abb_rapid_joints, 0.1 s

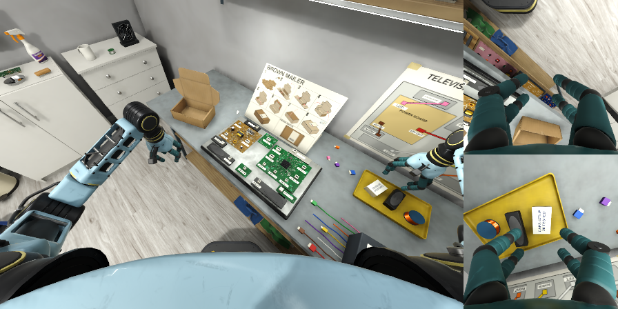R joints 11 62 7 60 57 -91 -56, 379 -647 121, 0 0 -100, 89 45 0, 57, tips 19 -36 131, 19 37 131, -19 36 131, -19 -36 131. L joints 30 43 -33 109 50 -104 -52, 462 244 154, 9 0 -100, 0 100 0, 37, tips 18 27 131, 19 -27 131, -19 -27 131, -19 27 131. Torso joints 760. Base. Head 0 56. Camera 124 -2 668, 56 0 -83, 0 -100 0
T_ROB_R: MoveAbsJ [11.3,61.8,6.6,60.3,56.9,-91.4,-55.9], vmax, fine, tool0;
T_ROB_R: g_MoveTo 56.8;
T_ROB_R: Set_thumb [18.8,-36.5,131.2];
T_ROB_R: Set_index [18.6,36.6,131.1];
T_ROB_R: Set_middle [-18.6,36.2,130.7];
T_ROB_R: Set_ring [-18.6,-36.5,131.1];
T_ROB_L: MoveAbsJ [30.1,42.9,-32.8,109.0,50.1,-103.7,-52.3], vmax, fine, tool0;
T_ROB_L: g_MoveTo 37.3;
T_ROB_L: Set_thumb [18.1,26.6,131.0];
T_ROB_L: Set_index [18.6,-26.9,131.2];
T_ROB_L: Set_middle [-18.6,-27.1,131.4];
T_ROB_L: Set_ring [-18.6,26.8,131.0];
Set_torso [760.4];
Set_base [0.0,0.0,0.0];
Set_head [-0.1,56.1];

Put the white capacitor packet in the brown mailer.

T_ROB_R: MoveAbsJ [10.5,59.5,5.6,59.1,55.8,-88.2,-56.0], vmax, fine, tool0;
T_ROB_R: g_MoveTo 54.9;
T_ROB_R: Set_thumb [18.8,-35.5,131.2];
T_ROB_R: Set_index [18.6,35.6,131.1];
T_ROB_R: Set_middle [-18.6,35.2,130.7];
T_ROB_R: Set_ring [-18.6,-35.5,131.1];
T_ROB_L: Set_thumb [18.1,27.6,130.5];
T_ROB_L: Set_index [18.6,-27.4,131.4];
T_ROB_L: Set_middle [-18.6,-27.0,131.4];
T_ROB_L: Set_ring [-18.6,27.0,131.4];
Set_base [0.0,-0.1,0.0];
Set_head [-0.3,56.1];
